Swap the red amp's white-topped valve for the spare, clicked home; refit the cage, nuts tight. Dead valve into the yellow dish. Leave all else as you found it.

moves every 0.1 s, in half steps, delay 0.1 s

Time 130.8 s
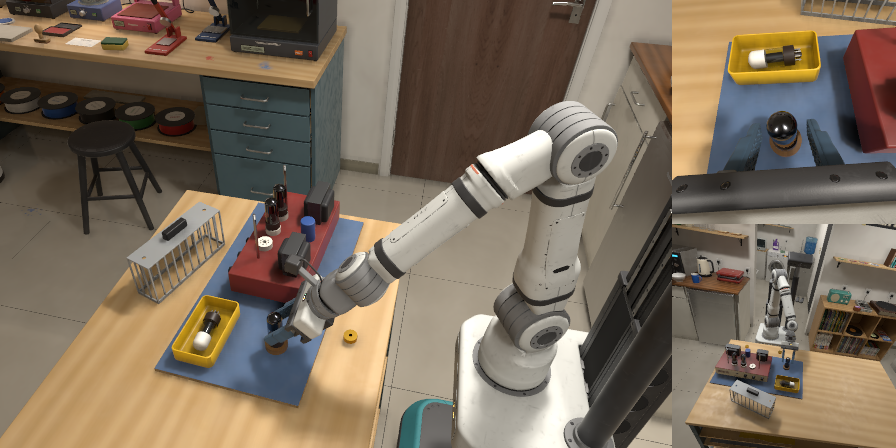C540 R474693402433573515521500598050e586596411

hold
hold
hold
hold
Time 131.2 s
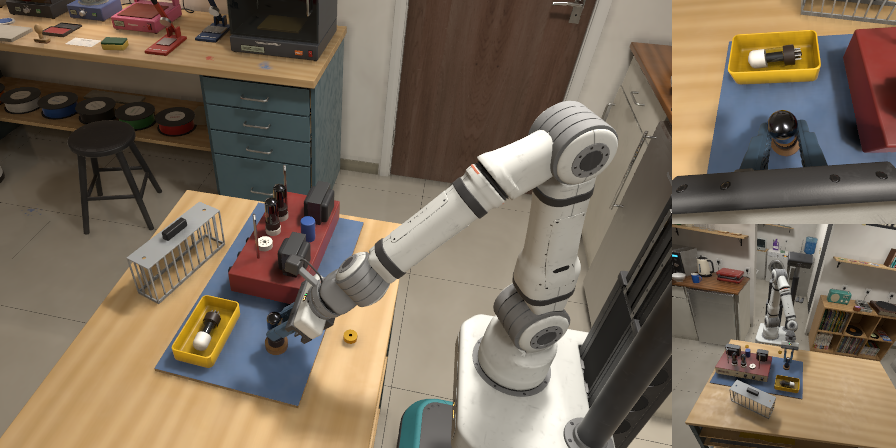C540 R474693402433573515521500598028e586596411

hold
R500478500
R498456503
R497432518
R494424535
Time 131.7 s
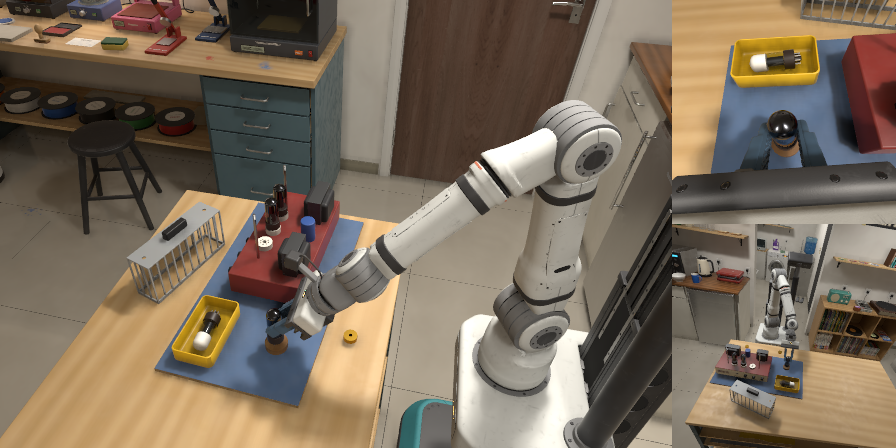C540 R474689402433573515521500598027e589596411

R490420554
R488420571
R485422581
R487422582
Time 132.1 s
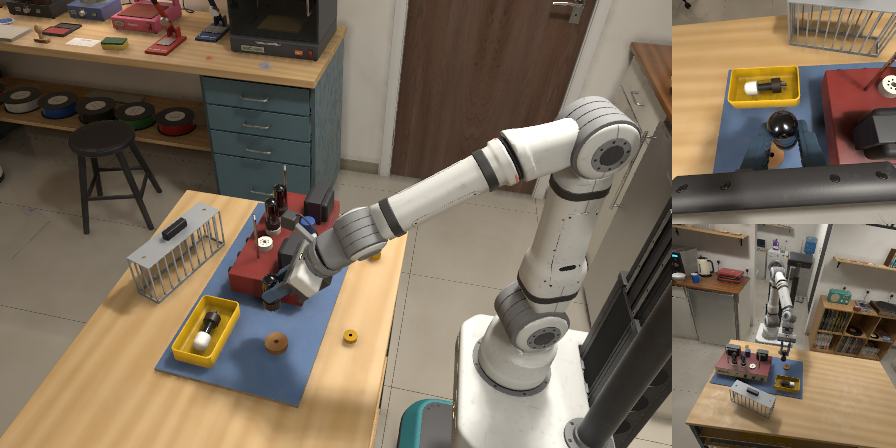C540 R472674412433573514521500598027e596596413

R487422582
R485422581
R485422581
R485424581
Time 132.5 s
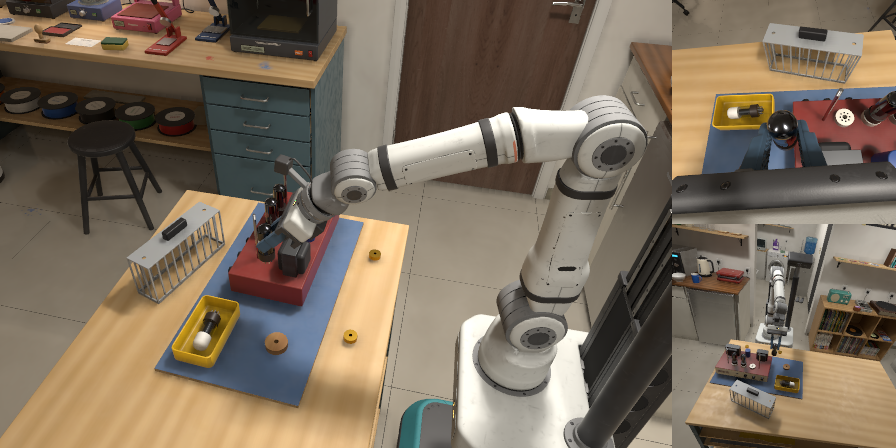C540 R468657430433573514521500598027e598596414

R485424581
R486430584
R484458585
R487494582
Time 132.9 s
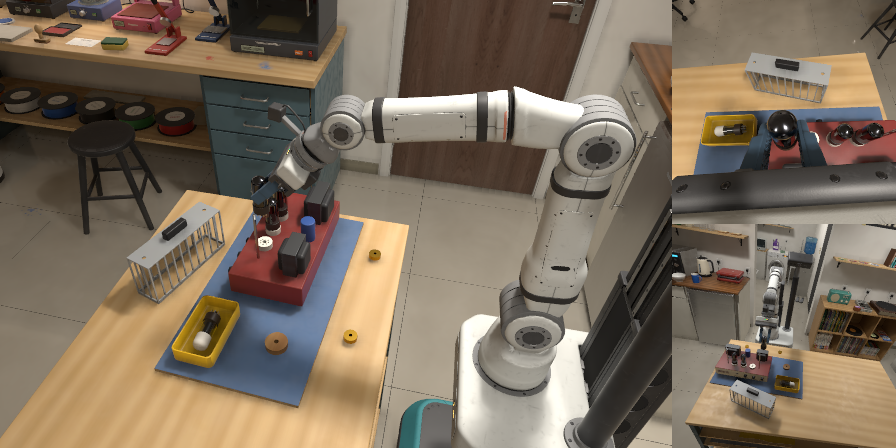C540 R465642446433573514521500598027e593596415

R490548557
R494586528
R498610506
R500610500
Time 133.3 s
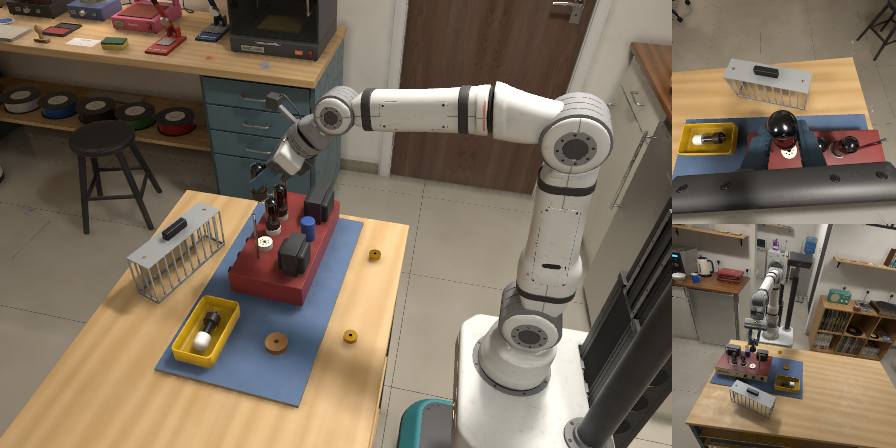C540 R463650456433573514521500598027e589596417

R501598498
R501576498
R503544500
hold
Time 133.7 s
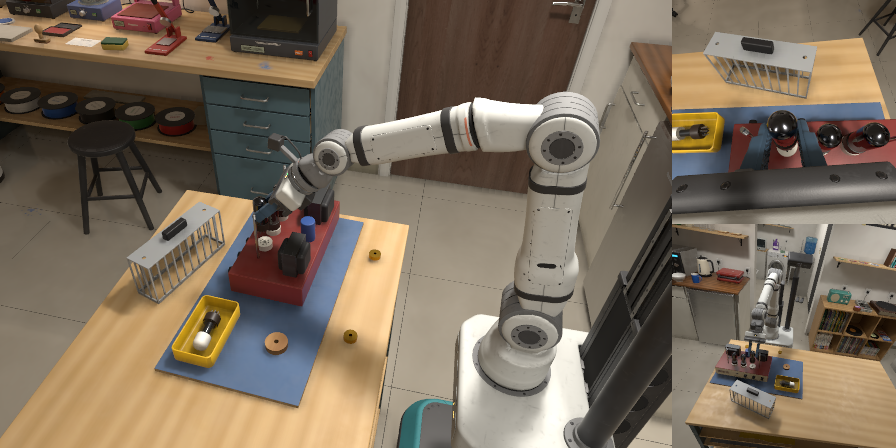C540 R463670456433573515521500598027e585597418

hold
R500498500
hold
R500506500
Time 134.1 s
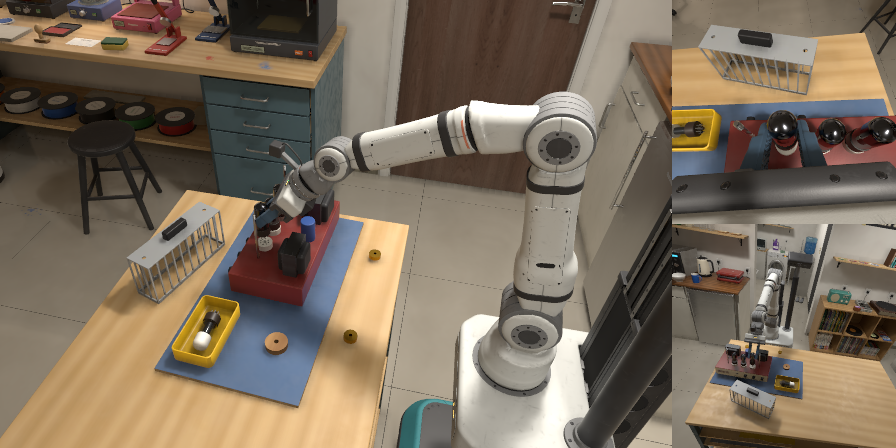C540 R464672456433573515521500598027e585597419

R501516498
R501522498
R501520498
R500514500
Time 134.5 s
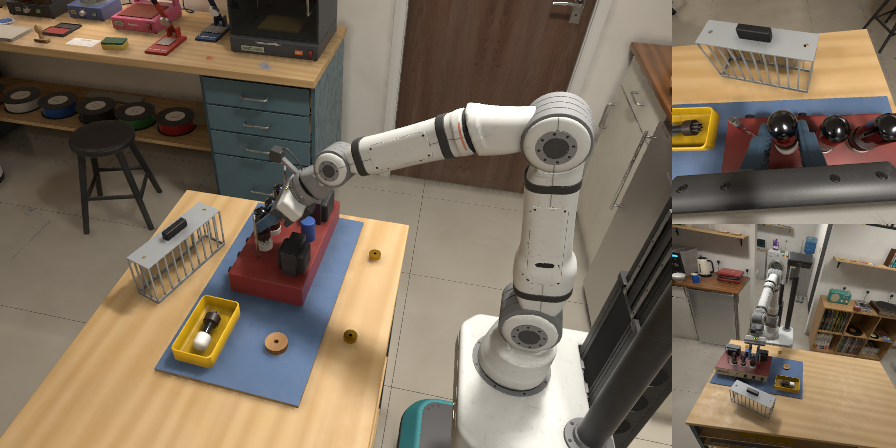C540 R464675456433573515522500598027e584597419

R500514500
R498514499
hold
hold
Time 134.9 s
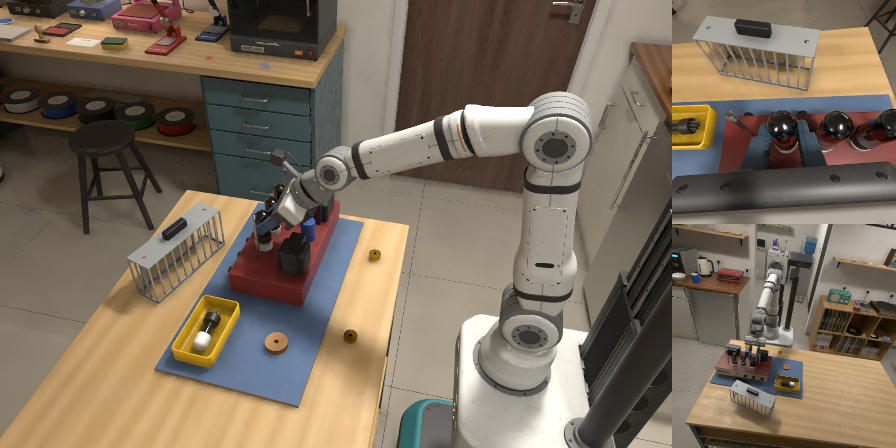C540 R464677456433573515521500598027e583597419

hold
R497514500
R497522500
R497528500
R497532500
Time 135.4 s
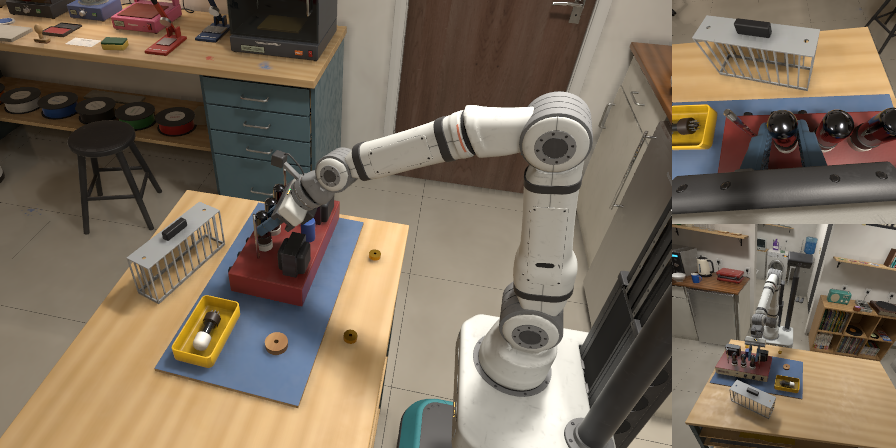C540 R464677456432572515522500598027e583597419

R497532500
hold
hold
R497518500
R497510500
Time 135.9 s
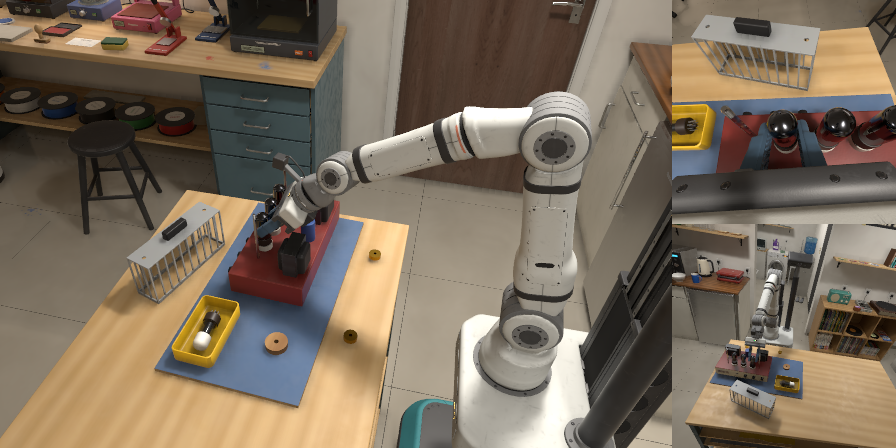C540 R464678456432572515522500598027e583597419

R497504500
R498496499
hold
hold
